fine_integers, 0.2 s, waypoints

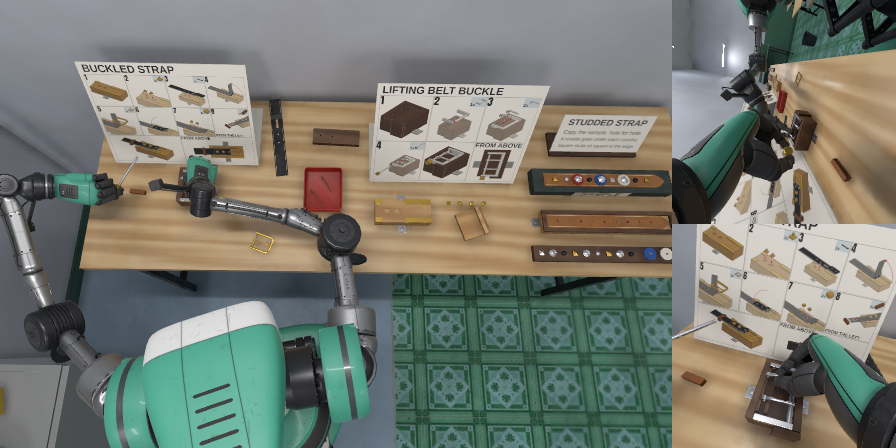R 631 130 71, 17 45 -88, 96 -27 6, 0, tips 15 40 125, 16 54 126, 7 44 66, -10 42 59, -22 40 53. L 601 301 131, 45 -43 -78, 51 84 -17, 3, tips 15 -34 123, 16 -60 124, 6 -45 62, -10 -43 56, -22 -42 51. Base. Camera 121 -187 1149, 28 -5 -96, -16 -99 1
63106,13030,7080,-22323,-17236,-6160,0,1509,3979,12535,1611,5441,12621,655,4430,6584,-1043,4171,5935,-2168,4049,5334,60137,30129,13132,6066,24501,-4422,294,1513,-3435,12345,1578,-5972,12398,631,-4486,6234,-1010,-4328,5580,-2193,-4197,5062,0,0,0

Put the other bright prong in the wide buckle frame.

63146,12916,6648,-22307,-17229,-6198,0,1597,4880,12237,1737,4697,12403,655,4431,6574,-1058,4187,5926,-2112,4051,5392,60137,30060,13180,6069,24496,-4423,0,1624,-4783,11866,1768,-4711,11936,623,-4464,6309,-1037,-4297,5548,-2147,-4173,5091,-8,-6,2
